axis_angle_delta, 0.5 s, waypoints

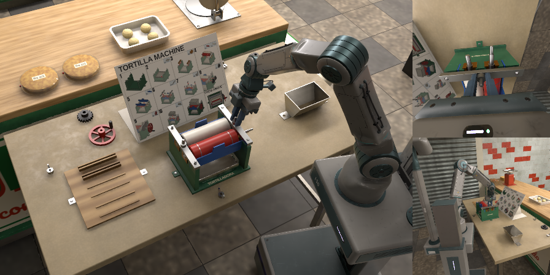R 406 -299 991, 25 8 -97, -29 96 1, 19. Base. Camera 758 671 2103, -16 -63 -76, -98 20 4

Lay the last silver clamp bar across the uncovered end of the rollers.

position: -0.1 0.1 -1.1; rotation: -0.47 -0.85 -0.23 0.1; gripper: 0.0
base: 0.0 0.0 0.0
